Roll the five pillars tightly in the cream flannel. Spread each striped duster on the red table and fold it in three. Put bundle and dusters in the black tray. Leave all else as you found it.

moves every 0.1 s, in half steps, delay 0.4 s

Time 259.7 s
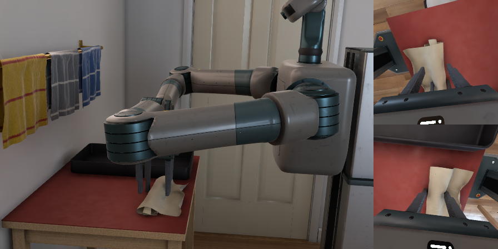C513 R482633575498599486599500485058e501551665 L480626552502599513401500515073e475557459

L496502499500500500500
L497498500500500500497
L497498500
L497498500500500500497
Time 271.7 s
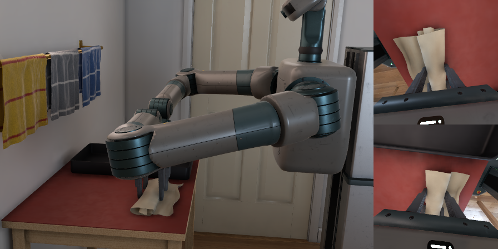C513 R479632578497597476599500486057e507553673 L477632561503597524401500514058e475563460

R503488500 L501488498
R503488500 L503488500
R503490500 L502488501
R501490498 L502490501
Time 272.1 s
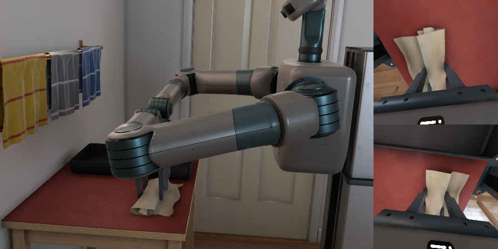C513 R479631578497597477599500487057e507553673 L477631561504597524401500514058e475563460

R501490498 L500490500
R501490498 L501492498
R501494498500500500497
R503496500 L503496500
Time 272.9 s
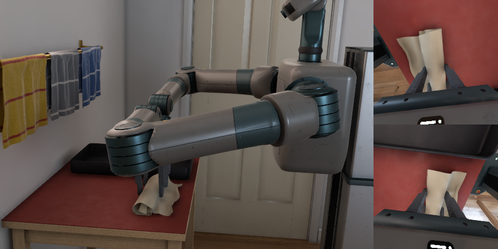C513 R479629578497597477599500486057e507551674 L477629561504597524401500514057e475561460

hold
hold
hold
hold
hold
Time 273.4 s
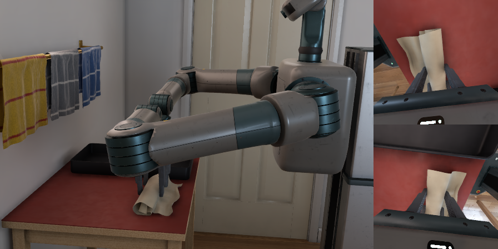C513 R479629578497597476599500486057e507551674 L477629561503597524401500514057e475561460

hold
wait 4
R501498498500500500496 L503498500500500500496
R501498498500500500509 L503498500500500500509
hold
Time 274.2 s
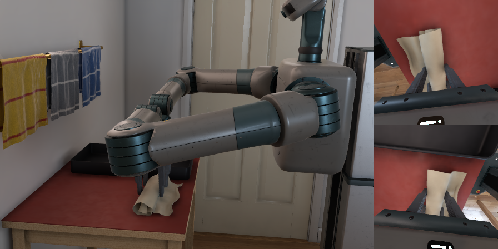C513 R479629578497597476599500486057e507551674 L477629561503597524401500514057e475561460

hold
hold
hold
hold
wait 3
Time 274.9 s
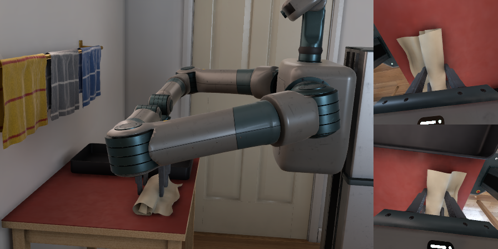C513 R479629578497597476599500486057e507551674 L477629561503597524401500514058e475561460

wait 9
R497496500499500504506 L497496500500500503506
R492496501501500508500e500492503 L492496501501500508500
R486494502502500514500 L486494502502500514500
R480492503503500520506 L480492503503500520506e498488499
R474490500502500524500 L473490502504500524500
R470490502502500527500 L470488502505500526500
R465490503502500530500 L465488503505498529500
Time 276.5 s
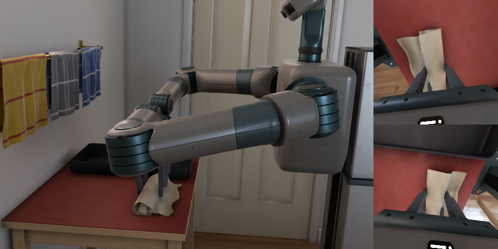C513 R479629578495597476599502486057e507551674 L476629561502597524401499514057e475561460

R468490503504498528500 L468490503504498528500
R468490503505498529500 L469490504504500528500
R469490504505500529496 L469490504504500528496
R470492502504500528500 L470492502504500528500
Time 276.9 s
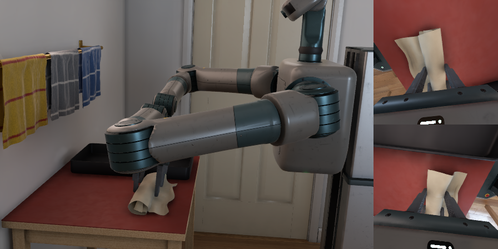C513 R475627579483596478598514487057e508550674 L472627561490596526402486513057e475559459

R479494501503500520496 L479496501503498520496
hold
R497498500499500504496 L497498500499500504496
hold
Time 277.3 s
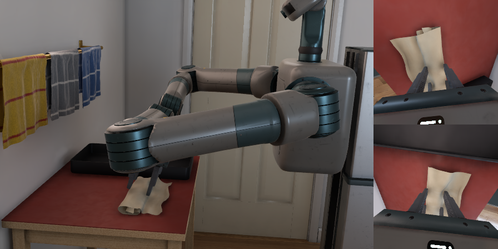C513 R468626579466592480594532488049e508551675 L466626562473592528406468512049e475560459

R503498500500500500496 L503498500500500500496
L503498500
R501498498500500500496 L501498498502500501496
L501498498
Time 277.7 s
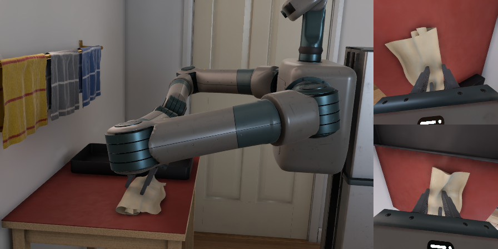C513 R466626579460590481592538488041e508552675 L464626562467590529408462512041e475560459

R501498498500500500496 L501498498500500500496
hold
R503498500502500501496 L503498500500500500496
R503498500500500500500
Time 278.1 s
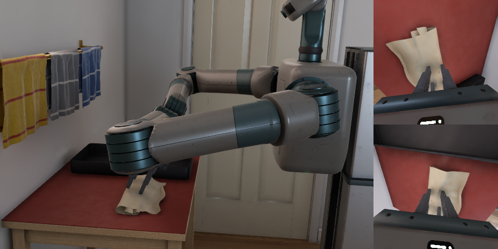C513 R466626579460590480592538488033e508552675 L464626562466590529408462512033e475560459

R501498498500500500496 L503498500500500500496
R501498498
hold
hold
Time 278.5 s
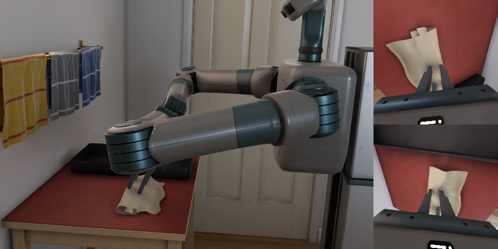C513 R466626580460590481592538488025e508552675 L464626562467590529408462512025e475560459

R503498500500500500497 L501498498
R503498500500500500509
hold
hold
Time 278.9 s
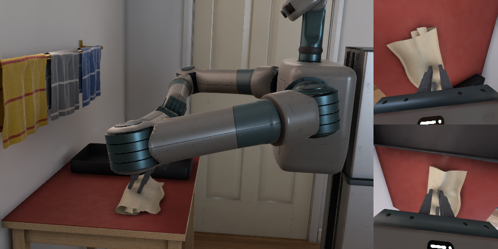C513 R466626579460590481592538488021e508552675 L464626562467590529408462512021e475560459

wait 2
R500494500501500496513 L501494496497498498511
R499488502505500491533 L501488493495498494530
R499484502507500485500 L500484490491496488500
R500484503509502479512 L501484486488494483513
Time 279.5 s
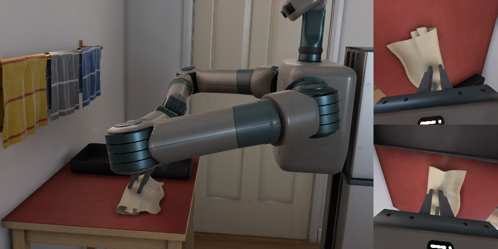C513 R466626579460590481592538488020e508552675 L464626562467590529408462512021e475560459

R500490503508502476500 L501488483486496479500
R499496504510502475513 L500494480487496477513
R499504504510502475500 L502502478486498476500
R498506503510502475510 L502508478486498476512
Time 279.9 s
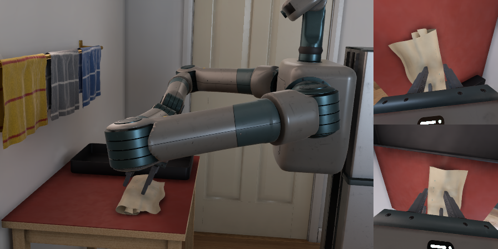C513 R466624580466592483594533489064e506548673 L464624561470592525406467511064e474557460

R500510503508502473500 L500510480486498476500
R500514503507502475500 L502514481487498477500
R500518503506502479500 L501518486489498481500
R499524502504502485500 L501524488493498487500
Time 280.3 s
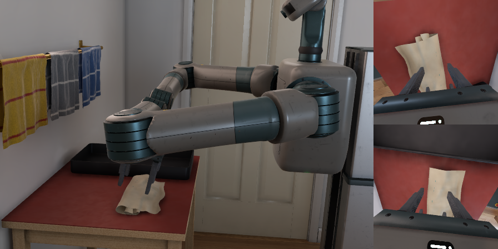C513 R465624581478597487597521489078e504546670 L463624558480596518403478511077e474555462

R500528500503500490500 L501528493496500489500
R500528500502500491503 L501530496497500490500
R501524498 L500526497496500492500
R501520498501500496500 L500520497
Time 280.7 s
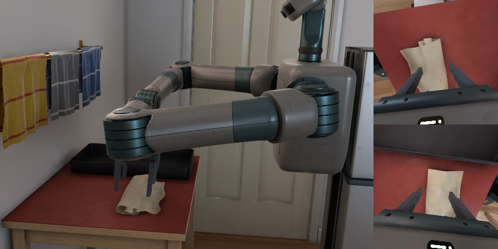C513 R465626581492599491599507489088e501545665 L463626555493599510401492512089e473554464

L501510498
R502504501501500498500
L503500500500500500500
hold
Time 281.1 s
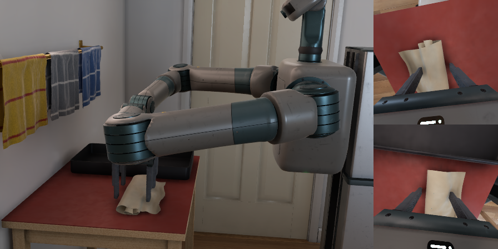C513 R465631581498600493599501488091e499548663 L463631554499600508401498511089e473557465

hold
hold
R501498498
hold
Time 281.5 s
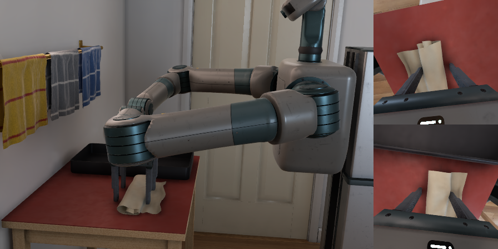C513 R465633581499600493599500488091e499549662 L463633554500600507401500512089e473558466

hold
R500498500500500500495 L498498499500500500497
R497498500500500500488 L497498500500500500490
R496498499 L494498501
R494498501500500500492 L493498499500500500492
R494498501 L493498499
R493498502500500500497 L492498501500500500497
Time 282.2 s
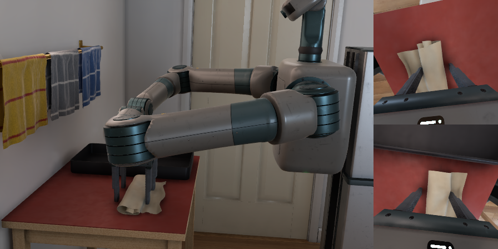C513 R465633581499600493599500488079e499549662 L463633554500600507401500512079e473558466

R494498501 L492498501
R494500501
hold
hold
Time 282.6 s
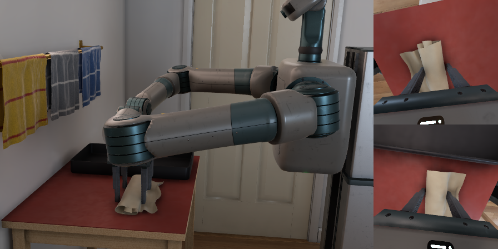C513 R463632581500600493599500488068e499549662 L461633554501600507401500511068e473558466

hold
hold
hold
hold
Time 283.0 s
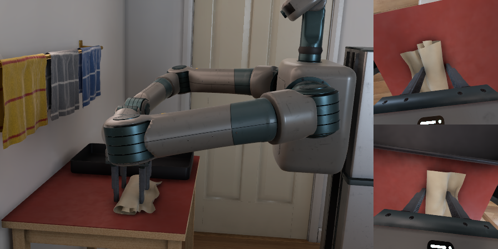C513 R462633581500600493599500488068e499549661 L460633555501600507401500511068e473558466

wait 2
R500494497501498511504e502492504 L498494499501498511504
R497488498501494521509 L496488499503494520509
R496484499502494530500 L496484499504494528500
R494482501503496532504 L496482499503496532504
R494482501503500535500 L493482499503500535500
R493482499503500535500 L493482499503500535500
R494482498502500530500 L494480501504500531500
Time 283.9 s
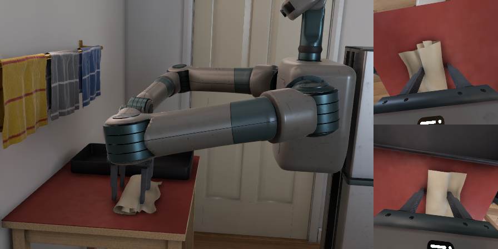C513 R462632581493600494599507490077e499548662 L460632554494600508401493510077e473557466

R493480499502500524500 L494480501502500524500
R493482499e500488503 L492482501501500516500
R492484501 L492486501e497488500
R489488501500500500500 L489488501501500498500
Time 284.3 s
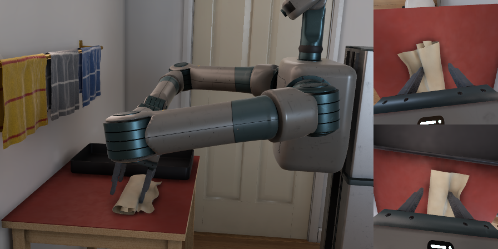C513 R460629581472596496596528491081e501547665 L458629554473596510404472508081e473556464

R489490501501500493495 L489490501501500493495
R489494501500500487500 L489494501500500487500
R490496500499500484494 L490496500498500486497
R492498501498500486500 L492498501499500484500
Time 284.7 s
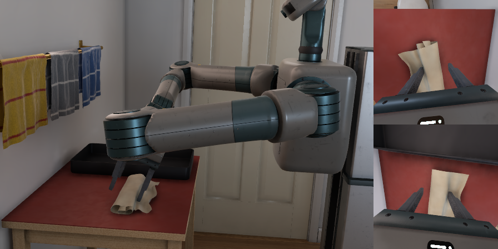C513 R459627582466594496594534491081e501545665 L457627555466594510406466508081e473555464

R493498499497500488500 L494498501498500486500
L497498500
hold
L500498500
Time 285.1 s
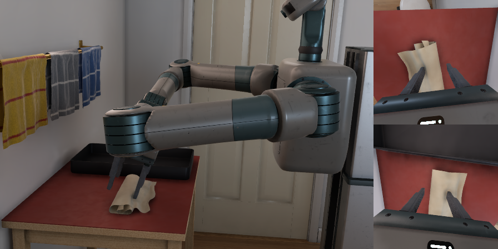C513 R457626582473596496596526491073e500544664 L455626555474596510404473508073e473553464

hold
hold
hold
hold
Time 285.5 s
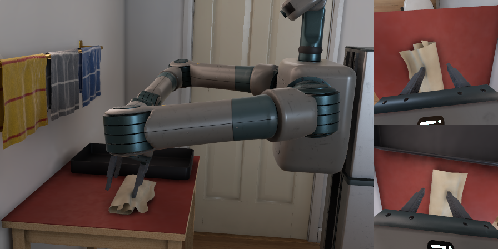C513 R456626582477597495597523491073e500544664 L454626555478597509403477509073e473552465

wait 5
R502492504501494498500 L507494501498500499496
R504486511501488496504 L512492501500500497488
R505478516503480492500 L519486505498502496500
R508472522502474491506 L525486507496502495493
R508468526503470490500 L528486509495502494500
R508470529503468490504 L530490510496500492494
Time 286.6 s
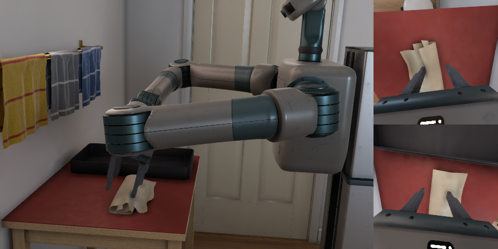C513 R456626582477597495597523492073e500543664 L454626555478597509403477509069e473552465

R504472531503466492500 L531496512496500489500
R500476533503462492503 L533500513496500489493
R499478534503460492500 L533504516496500489500
R499480537503460492504 L533504516496502489493
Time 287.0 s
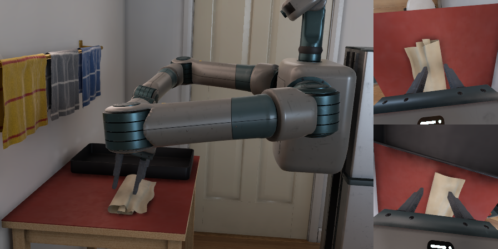C513 R457621586483598493598517507085e503540668 L458624556481598507402481510048e472551468

R498480539505460494500 L532504517496502489500
R499480537504460495504 L533502516496500489493
R496480538504460495500e508486509 L533502516496500489500
R498480539503460492504 L532504514496500489493
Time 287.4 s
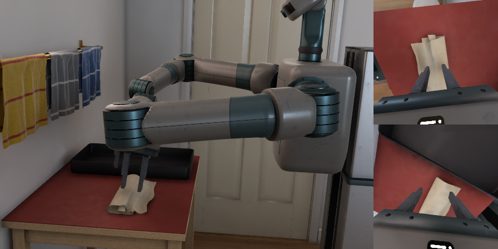C513 R457618591489599492596513526088e505538670 L463624558487599505401486510041e472551470

R498480539503460492500 L532506514496502489500
R499480537503460492504 L529508512497500490500
R496480538504460495500 L523514510498500493500
R496480538504460495504 L519518507499500494500e500510510
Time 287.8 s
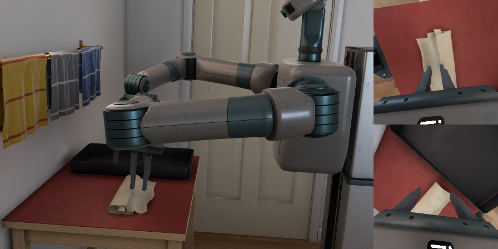C513 R456615598495600492586509550100e507536674 L468625562494600502401493511020e471552476

R496480538505460494500 L515524504
R498480539505462494500 L510526500
R498482532504468495500 L507526498
R500486523502474497500 L504520498
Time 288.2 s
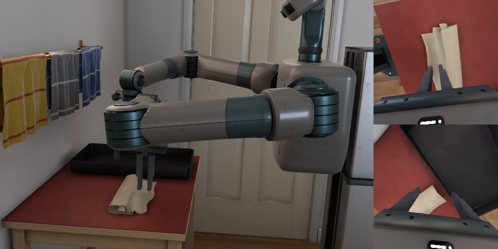C513 R456612605500600493572505569108e509535675 L472627564499600500401499511020e471554479

R500490513
R501494506501492498503
hold
hold
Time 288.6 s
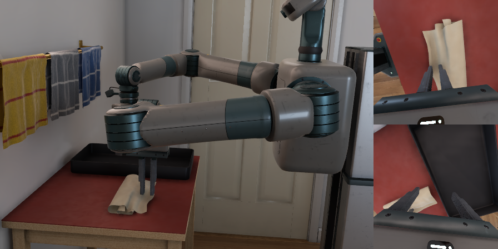C513 R455609611505600496557501582108e509534676 L474631564500600500401500512020e471556480

hold
hold
hold
hold
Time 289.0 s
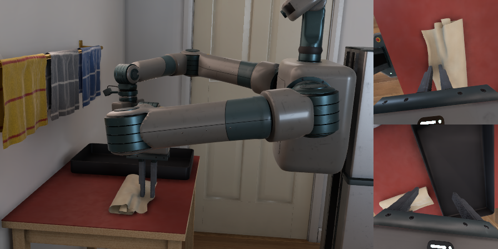C513 R455608612506600496552500585111e509534676 L474632564500600500401500512020e471557480

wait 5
L502500497
L502502497
L501504498
L501506498
L503506500
L503506500
L503506500
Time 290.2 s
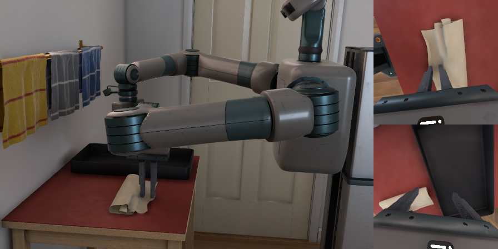C513 R455608612506600496552500585111e509534676 L474633564500600500401500512020e471557479

hold
hold
hold
L501504498500500500494
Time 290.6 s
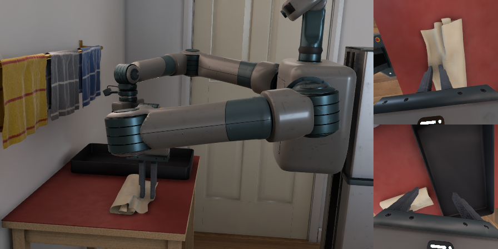C513 R455608612506600496552500585111e509534676 L474633564500600500401499511020e471557480

L498504499
L498504499500500500491
L496504499
L496502499500500500497
L494502498
L494504498500500500495
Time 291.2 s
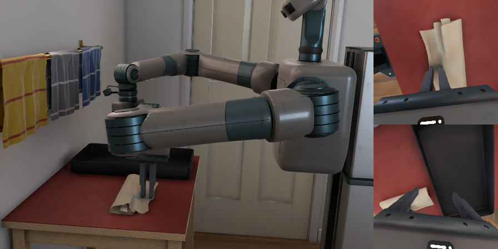C513 R455608612506600496552500585111e509534676 L474633564499600500401499511009e471557480

L494504498
L496504499
hold
L498502499
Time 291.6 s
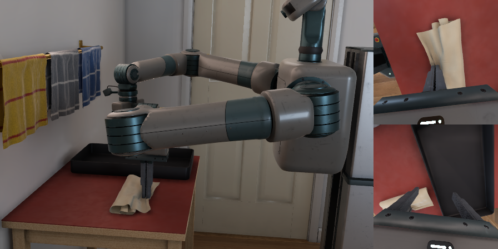C513 R455608612506600496552500585111e509534676 L473633564499600500401499512002e471557480

hold
hold
hold
L498486499
L494464498
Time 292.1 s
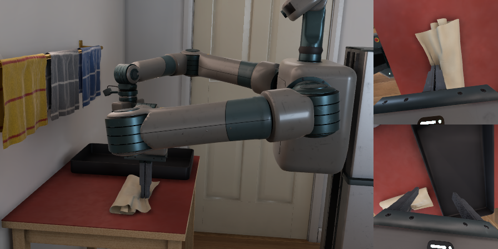C513 R455608612506600496552500585111e509534676 L472633564499600500401499511002e471557480

L482438501
L469420501
L452416503500500503500
L439418506501500506500
L427428507501500508500
L415440508500500513500
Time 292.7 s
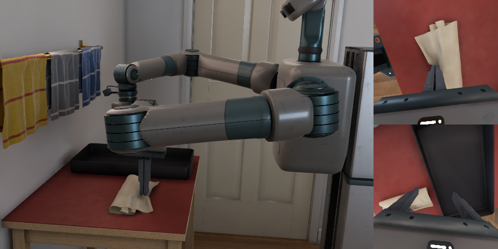C513 R455608612506600496552500585111e509534676 L471629565499600500401499511002e471555480

L407458509502500517500
L401478510503500520500e498482519
L400502511504500521500e498496519
L403524508503500522500e498508516
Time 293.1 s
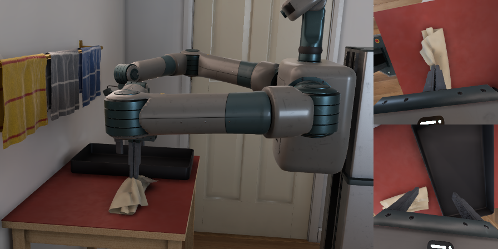C513 R455608612506600496552500585111e509534676 L461616566497600500401497511002e470547481

L408546507503500522500
L417560506503500520500
L428572505502500517500
L439578506502500517500
